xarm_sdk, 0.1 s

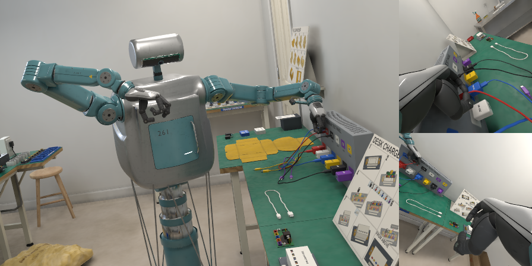R 424 -151 1171, 18 19 -96, 68 68 26, 18, tips 17 24 106, 17 70 108, 7 44 74. L 373 544 961, 10 -12 -99, -95 29 -14, 0, tips 18 -39 106, 19 -53 109, 7 -45 63. Base. Camera 1900 -671 1424, -90 40 -20, 43 89 -15
right.set_servo_cartesian([423.9, -150.8, 1171.3, 164.8, -0.1, 135.0])
right.set_gripper_position(157)
right.move_thumb(16.7, 23.9, 105.9)
right.move_index(16.9, 69.6, 107.6)
right.move_middle(6.6, 43.7, 73.9)
left.set_servo_cartesian([372.6, 544.2, 961.3, -172.2, -5.0, -107.7])
left.set_gripper_position(0)
left.move_thumb(17.8, -39.0, 106.0)
left.move_index(18.8, -53.5, 108.6)
left.move_middle(6.8, -44.9, 62.5)
base.move(0.0, 0.0, 0.0)

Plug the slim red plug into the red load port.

right.set_servo_cartesian([424.2, -150.2, 1171.3, 164.8, -0.1, 135.0])
right.set_gripper_position(162)
right.move_thumb(16.5, 23.7, 106.2)
right.move_index(16.7, 69.7, 107.6)
right.move_middle(6.6, 43.7, 74.0)
left.set_servo_cartesian([374.7, 548.9, 960.9, -172.2, -4.9, -107.6])
left.move_thumb(18.8, -51.0, 100.0)
left.move_index(21.0, -43.3, 102.3)
left.move_middle(6.8, -44.9, 62.4)
base.move(0.0, 0.1, 0.0)
